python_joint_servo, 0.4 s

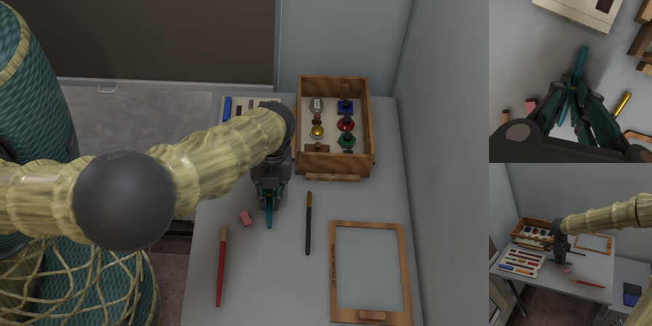R joints 131 27 43 119 -65 -54 -22, 623 -81 21, 0 0 -100, 100 -1 0, 13. Torso joints 481. Camera 592 -820 1074, -2 62 -78, 100 1 -1
arm.servo_j([2.289, 0.474, 0.752, 2.076, -1.129, -0.951, -0.375])
arm.gripper.move(0.013)
torso.move(0.481)

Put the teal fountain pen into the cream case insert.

arm.servo_j([2.306, 0.439, 0.793, 2.049, -1.074, -0.981, -0.367])
arm.gripper.move(0.000)
